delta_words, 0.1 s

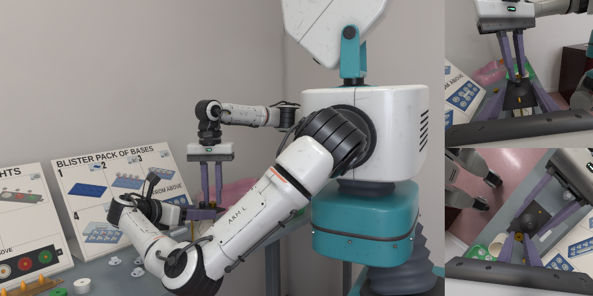R -40 310 1062, 0 100 0, -98 0 17, 24. L -73 332 1025, 65 26 72, 74 0 -67, 72. Base. Camera 439, -1 15 99, 100 4 0

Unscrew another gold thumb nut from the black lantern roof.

R near 1 ccw 11 close 14 L close 10 B500500500
